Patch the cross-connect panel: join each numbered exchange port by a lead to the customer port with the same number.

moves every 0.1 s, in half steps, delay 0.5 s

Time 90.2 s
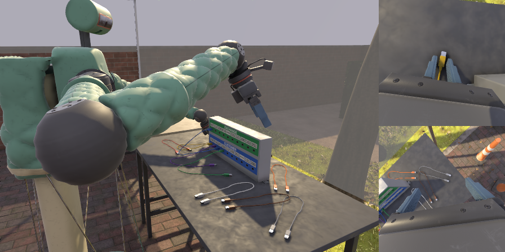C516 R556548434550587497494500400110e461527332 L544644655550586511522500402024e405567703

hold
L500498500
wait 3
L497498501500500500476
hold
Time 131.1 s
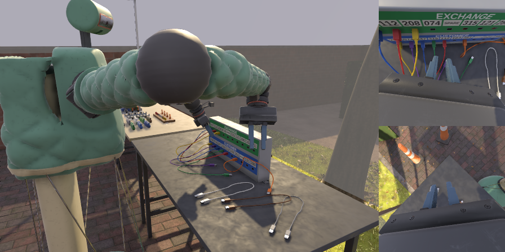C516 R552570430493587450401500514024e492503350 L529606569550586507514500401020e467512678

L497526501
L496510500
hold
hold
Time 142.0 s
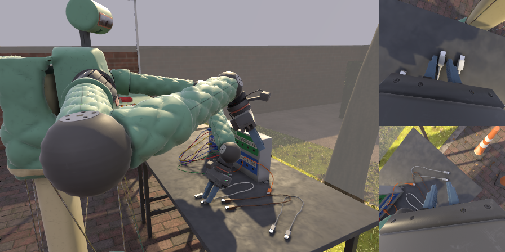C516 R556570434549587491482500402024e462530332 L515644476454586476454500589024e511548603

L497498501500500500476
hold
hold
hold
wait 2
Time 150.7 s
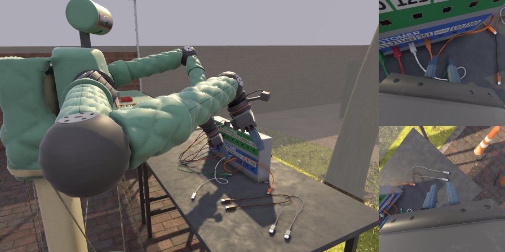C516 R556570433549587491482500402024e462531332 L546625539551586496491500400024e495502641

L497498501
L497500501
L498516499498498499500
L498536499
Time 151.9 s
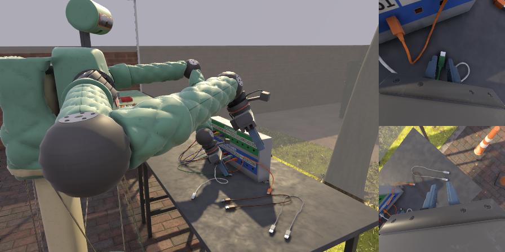C516 R556570434549587491482500402024e462530332 L545644532550586491482500402024e500522638

hold
hold
hold
hold
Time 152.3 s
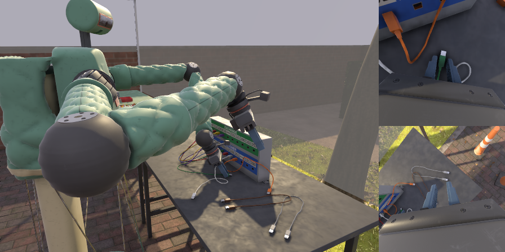C516 R556570433549587491482500402024e462531332 L544645532550586491483500401024e499524639

L498470506500496500500
L498440510500490500500
L498412523500476500500
L497398540500462500500e485438518
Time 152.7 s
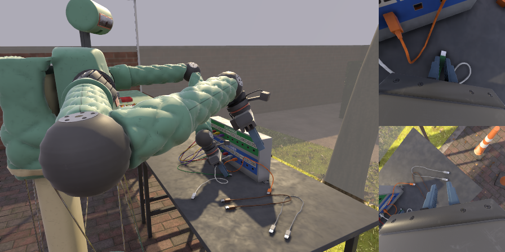C516 R556570434549587491482500402024e462530332 L544645532551586491483500401013e499524639

L496392559500454500500e477434525
L497394574500448500500e471438530
L499410585500450500500e466452538
L502432587502456501500e466462536
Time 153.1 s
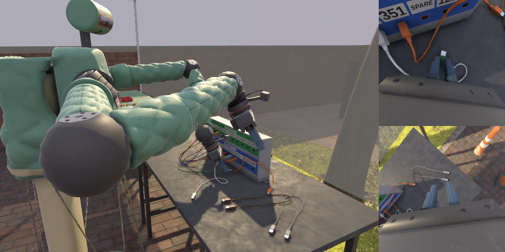C516 R556570434549587491482500402024e462530332 L545637534551586494488500401013e498520640

L513462572503470499500
L521488549503482499500
L516500526500492500500
hold
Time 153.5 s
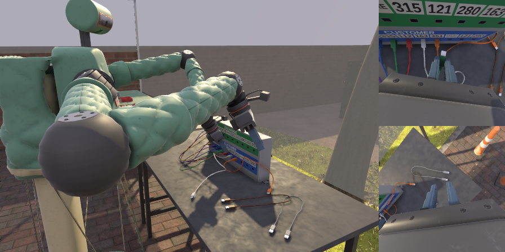C516 R556570434549587491482500402024e462530332 L544615547550586511523499403013e493506647

L497498501
hold
hold
hold
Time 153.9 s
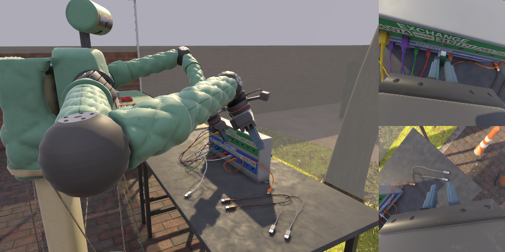C516 R556570434549587491482500402024e462531332 L548608560547586522541500409013e487501653

L507498505499498502500
L515498510
L517498511499500502500
L515498510
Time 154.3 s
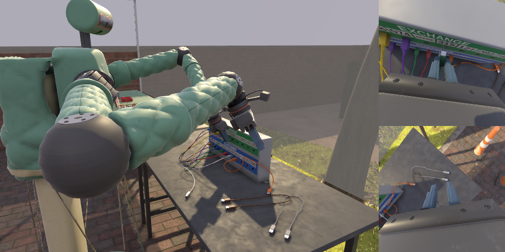C516 R556570434549587491482500402024e462531332 L548609560547586521541500409013e486501654

L513498510
L515498510
L517498511
L519498512
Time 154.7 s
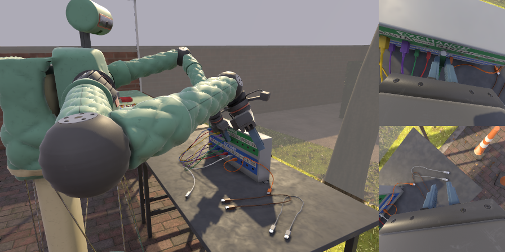C516 R556570434549587491482500402024e462531332 L550609561546586522542500409013e486501654

hold
L515498510
hold
hold
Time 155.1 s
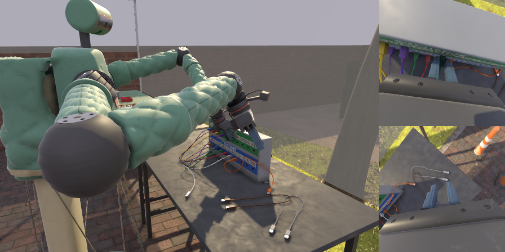C516 R555570434549587491482500402024e462531332 L553609562545587521542500409013e486501655

L510498508
L505498504
L501498503
L496498500
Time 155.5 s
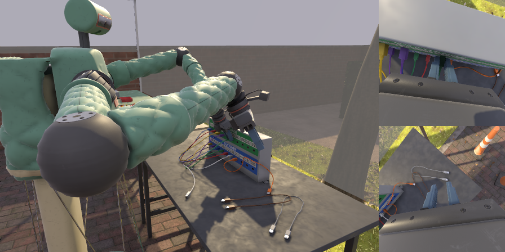C516 R555570433549587491482500402024e462530332 L553609562544587521542500409013e486502655

hold
hold
L496498500500500500511
hold
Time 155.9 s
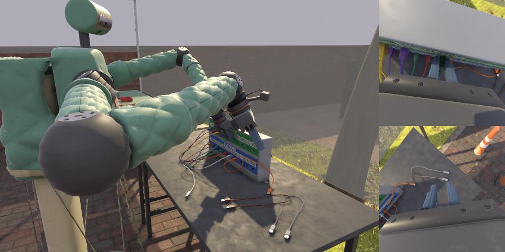C516 R556570434549587491482500402024e463530332 L553609562545587521542500409013e486502655

hold
hold
hold
hold
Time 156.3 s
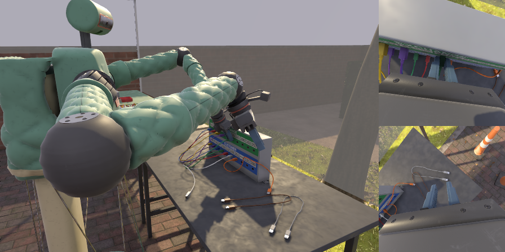C516 R556570434549587491482500402024e462531332 L553609562546586521542500409013e486502655

L485472494500494500500
L472452483500486500500e508472480
L473452470498468499500
L480468462500450500500
L485480456500438500500
L491486458501436498500
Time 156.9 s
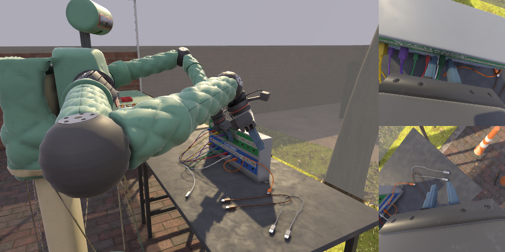C516 R556570434549587491482500402024e462531332 L553609562545586521542500409024e486502655

L488490459503436499500
L486490460502438501500
L484492453500436500500e542526426
L485498451500436500500e539530429
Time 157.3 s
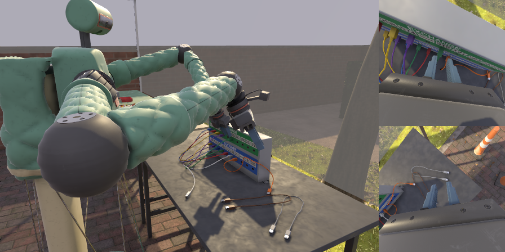C516 R555570433549587491481500402024e462531332 L548600557540587530561500421024e490497648

L484504447500436500500e537536428
L485512445500438500500
L487516441501436498500
L486522437501436498500e528514418
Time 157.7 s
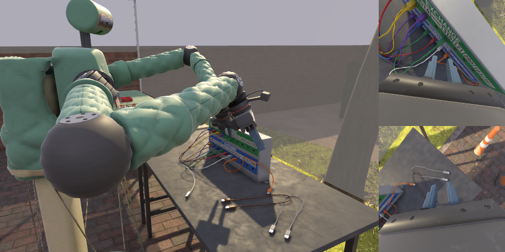C516 R556570434549587491482500402024e462530332 L546598546519586547593500463024e501502630

L486528432500436500500e526514418
L485530428500436500500e523536430
L485536430500438500500
L486538426500436500500
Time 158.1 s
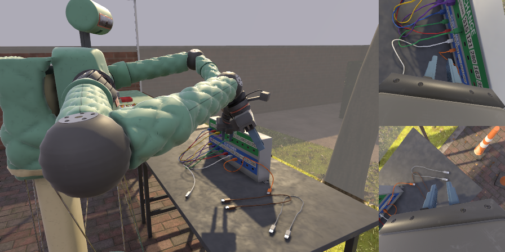C516 R556570434549587491482500402024e462530332 L543600536498586551600500504024e506507620

L488538427500438500500
L486542421500436500500
L488540422500436500500
L488538422498436499500
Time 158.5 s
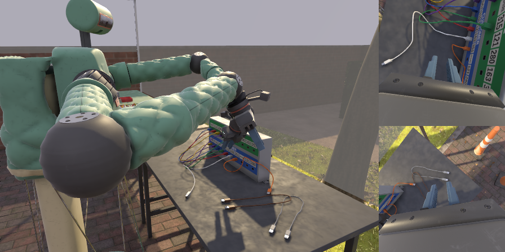C516 R556570433549587491482500402024e462530332 L541606521475586545587500549024e511511606

L489538423499436497500e504574474
L491538424501438498500
L492542426500440500500
L493544431498444499500
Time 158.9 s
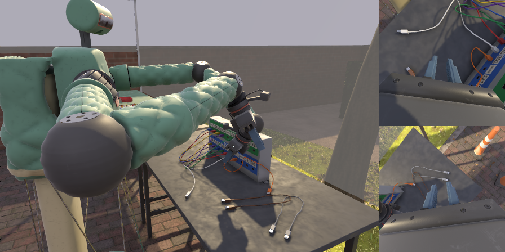C516 R556570434549587491482500402024e462530332 L539615505457585529555500583024e513523598

L495546453498460499500
L497542475498478499500
L497526490
L496508499500498500500
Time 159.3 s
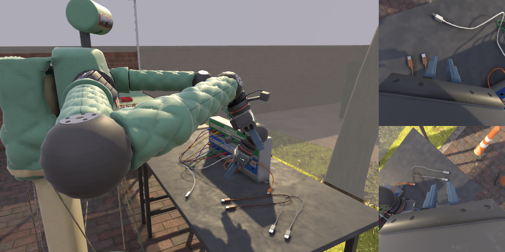C516 R556570434549587491482500402024e462530332 L537624488449586507512499599024e514535593

hold
hold
hold
hold
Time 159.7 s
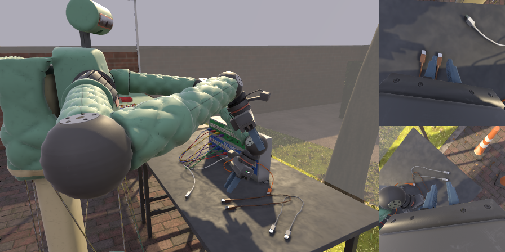C516 R556570434549587491482500402024e462530332 L537634477449585491481500598024e514544591

hold
L499496502
hold
L497496501
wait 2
L497518501499498497500
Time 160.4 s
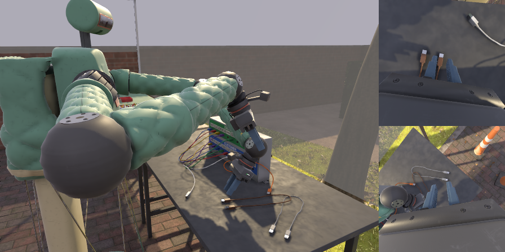C516 R556570434549587491482500402024e462530332 L536635476449585490481500598024e514545590

L497538501
L497544503
L497534501
L497520501
hold
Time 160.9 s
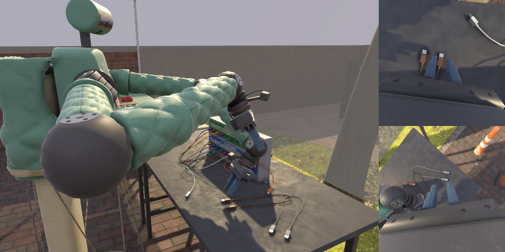C516 R556570434549587491482500402024e462530332 L537636476449586490480500598024e514545590

hold
hold
L497496501500500500476
hold
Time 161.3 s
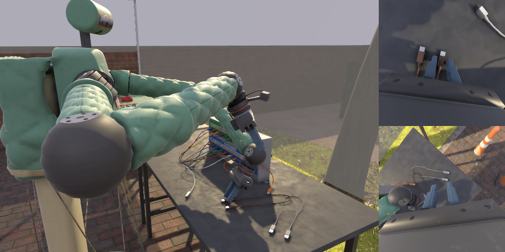C516 R556570434549587491482500402024e462530332 L536644476449586489480500598024e513549590

hold
hold
hold
hold
hold
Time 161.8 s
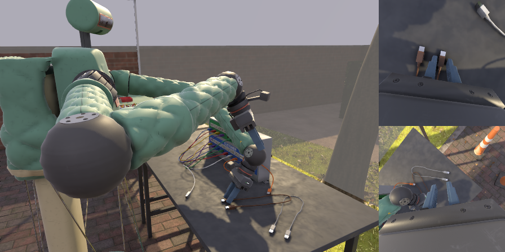C516 R556570434549587491482500402024e462530332 L536645476449586489480500598018e513550589

hold
L500470504500506500500
L502440507500514500500
L509424516501532498500
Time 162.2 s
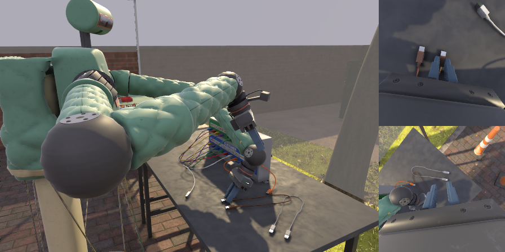C516 R556570434549587491482500402024e462530332 L536645476449586489480500598013e513550589

L512428524500548500500
L516430530500558500500
L517434533500562500500
L513444533500562500500
L508454533500564500500
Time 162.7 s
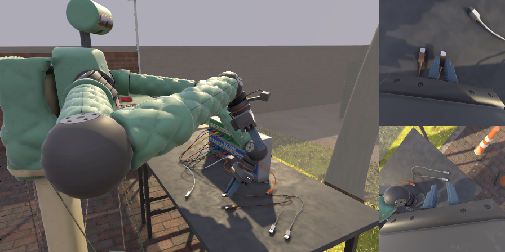C516 R556570434549587491482500402024e462530332 L537637477449586493487500599013e514546589

L503470536503562499500
L501478537503564499500
L497488535500562500500
L494494536500564500500
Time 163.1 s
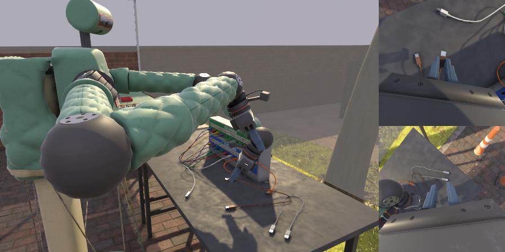C516 R556570433549587491482500402024e462530332 L541623484451586515530501595013e515537585

L492500536500564500500
L491502533500564500500e500478496
L491502533500562500500e499474497
L491502533500562500500
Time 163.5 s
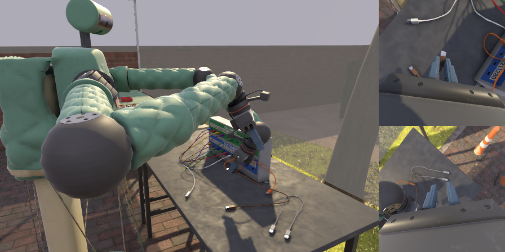C516 R556570434549587491482500402024e462530332 L542617491463586536570500572013e515529582

L494504532500560500500
L495502530500560500500
L496506533500562500500
L498508532498562499500
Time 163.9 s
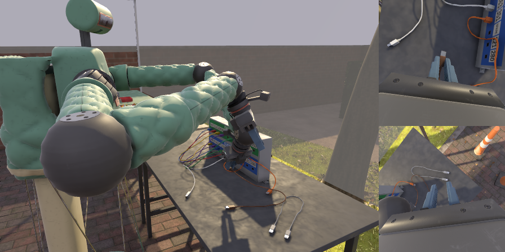C516 R556570434549587491482500402024e462530332 L541618498483586549595500532013e515522583

L501512535498562499500
L505516536500562500500
L510524540500562500500
L516526541500562500500
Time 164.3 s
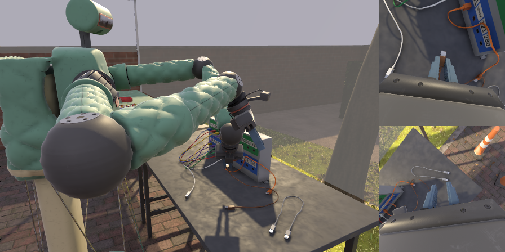C516 R556570434549587491482500402024e463530332 L540619504507586551599500487013e514516587

L523528546500564500500
L530528548500560500500e487490555
L551518556497546501500e485492554
L572506556498528499500
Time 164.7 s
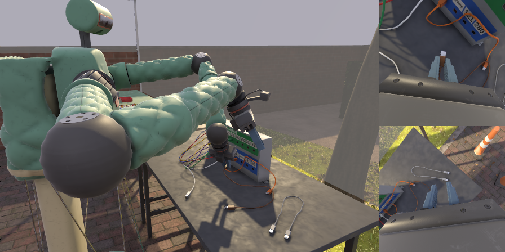C516 R556570434549587491482500402024e462530332 L541623512529586543583500444013e513510595

L570506545500514500500
L554512532
L528508517
L507500505
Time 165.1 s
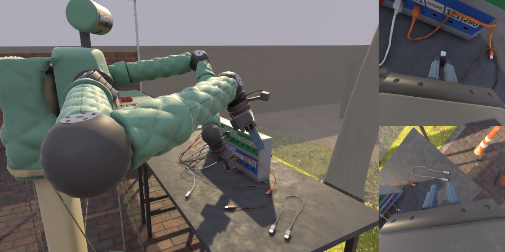C516 R556570434549587491482500402024e462530332 L548630522544586526550500414013e510507606

hold
hold
L507496505498500499500
L515498510
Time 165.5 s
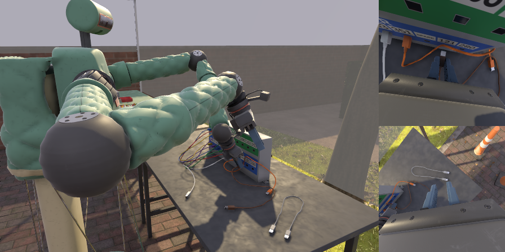C516 R556570434549587491482500402024e462530332 L561632530546586522542500409013e508507614

L517498511
L514498508500502500500
L516496508
L515498510500500500500
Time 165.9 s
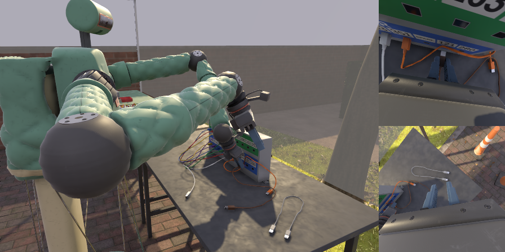C516 R556570434549587491482500402024e462531332 L562632530546586522542500409013e508507615

L517498511
L521498512
L521498512
hold
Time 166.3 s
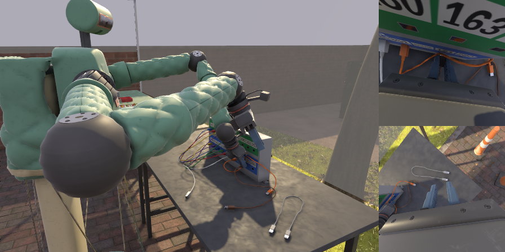C516 R556570434549587491482500402024e462530332 L565632532546586521541500409013e507508616

hold
L510498508
L504498506
L501498503
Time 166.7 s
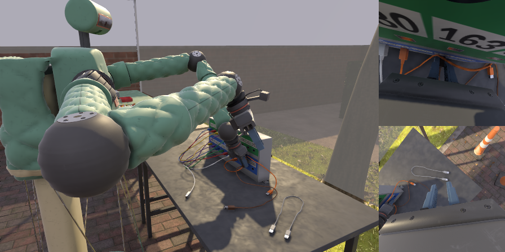C516 R555570433549587491482500402024e462530332 L567632532545587520541500409013e507508617

L497498501
L496498500
hold
hold
L495498502500500500511
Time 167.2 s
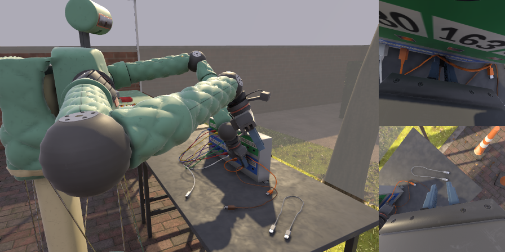C516 R556570434549587491482500402024e463530332 L567632532545587520541500409013e507508617

hold
hold
L497496501
hold
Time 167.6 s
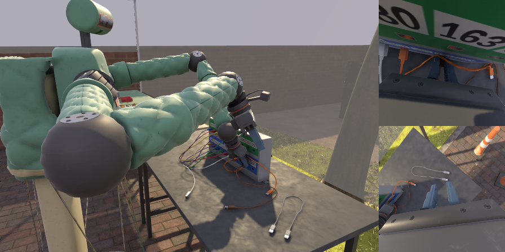C516 R556570434549587491482500402024e462530332 L567632532546586521541500409013e507508617

hold
hold
L484474492500494500500
L472452485500486500500
L471450476500468500500e509484461
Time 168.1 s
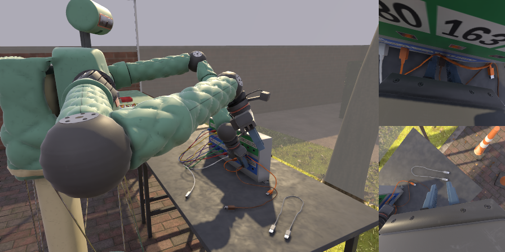C516 R556570434549587491482500402024e462530332 L567632533546586521541500409024e507508617

L475464471500448500500
L478478468500438500500
L480486469501436498500
L482488469501436498500
L480486469500436500500
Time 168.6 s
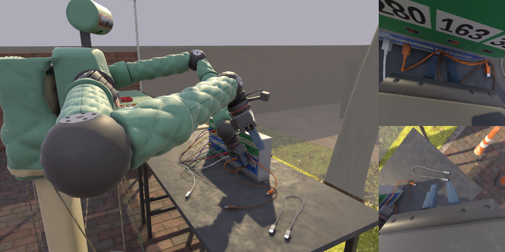C516 R556570434549587491482500402024e462531332 L564628531545586523546500411024e507505616

L477488465500436500500
L477490461500436500500
L478494457502438501500
L476496452502436501500e512546442
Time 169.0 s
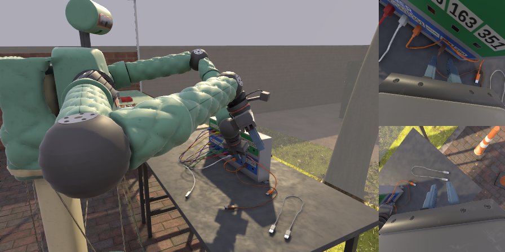C516 R556570433549587491482500402024e462530332 L560622524532586539578499437024e510506605

L475500449500436500500e510542442
L476504446500438500500e507548449
L474506440500436500500e506556451
L473508438500436500500e505552450
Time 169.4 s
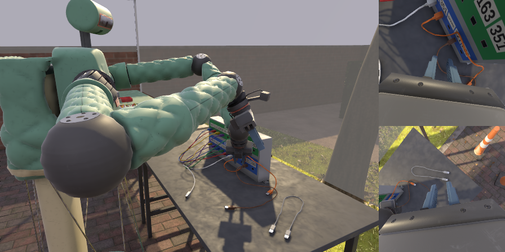C516 R556570434549587491482500402024e462530332 L556621516511586550598499480024e513512595

L474512436501438498500e504554452
L472514429500436500500e502556451
L476510430500436500500e501550460
Re504498501 L475514428500436500500
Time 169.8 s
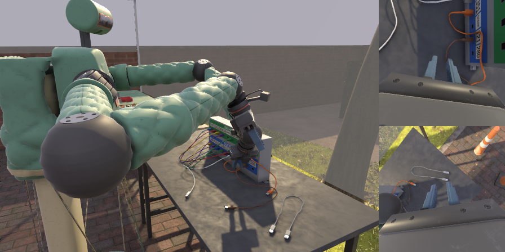C516 R556570433549587491482500402024e462530332 L551621505486586549596500527024e515520585

L477514428500438500500
L478510429499438497500
L477520433498438499500
L480520436500444500500
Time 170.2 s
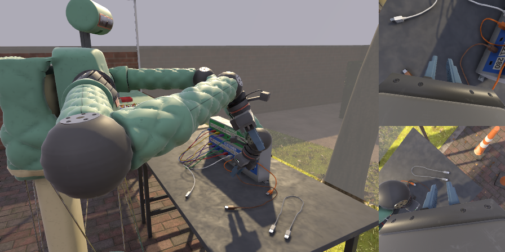C516 R556570434549587491482500402024e462530332 L546624491465586538573500568024e515529578

L486530454500458500500
L489536472500474500500
L495522490
L496506499
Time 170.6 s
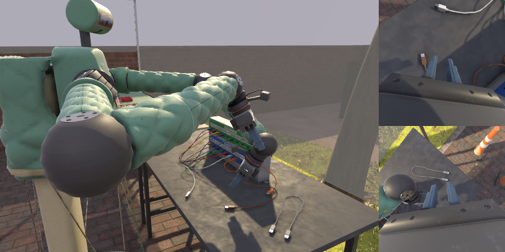C516 R556570434549587491482500402024e463530332 L541628475452586518534499594024e515536573

hold
hold
L497516501498500499500
L497536501
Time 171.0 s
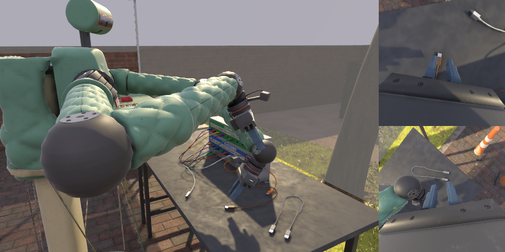C516 R556570434549587491482500402024e463530332 L539634465448585502503499600024e515543571

L497544501
L499536502
L497520501
L497504501
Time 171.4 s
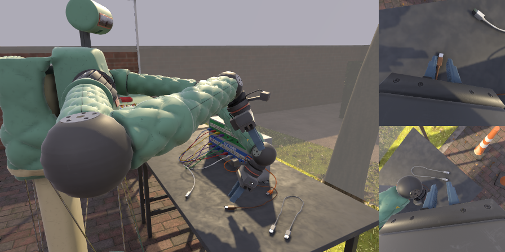C516 R556570434549587491482500402024e463530332 L539635464448586502502499600024e514545571

hold
hold
L497496501500500500476
hold
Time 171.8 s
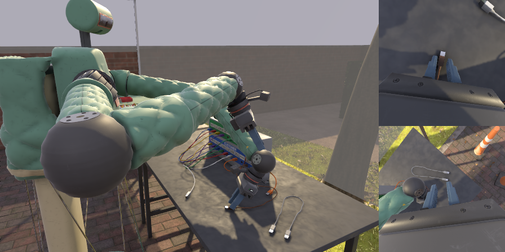C516 R556570434549587491482500402024e463530332 L539644464448585501502500600024e514550570

hold
hold
hold
hold
hold
